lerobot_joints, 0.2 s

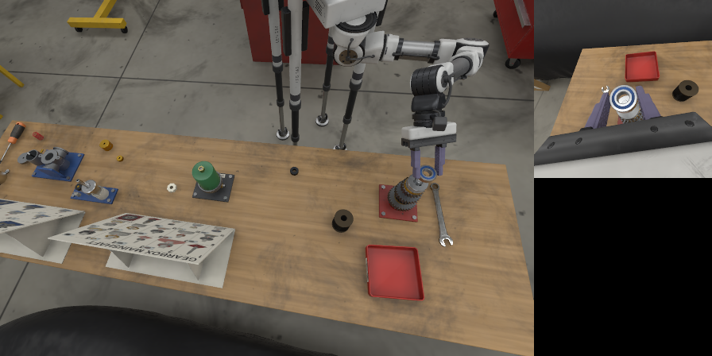R joints -59 90 61 125 112 83 -50, 762 -39 1043, 74 -17 -65, -23 -97 -1, 45. Torso joints 539. Base. Camera 943 -468 1715, -43 5 -90, 32 94 -10
{"j1.pos": -59.2, "j2.pos": 90.1, "j3.pos": 61.3, "j4.pos": 125.1, "j5.pos": 112.4, "j6.pos": 82.5, "j7.pos": -50.5, "grip.pos": 41, "t1.pos": 539.0, "forward.pos": 0.0, "left.pos": 0.0, "turn_left.pos": 0.0}

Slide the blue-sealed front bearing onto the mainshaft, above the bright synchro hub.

{"j1.pos": -60.0, "j2.pos": 88.6, "j3.pos": 63.2, "j4.pos": 126.7, "j5.pos": 114.4, "j6.pos": 81.7, "j7.pos": -51.0, "grip.pos": 32, "t1.pos": 539.0, "forward.pos": 0.0, "left.pos": 0.0, "turn_left.pos": 0.0}
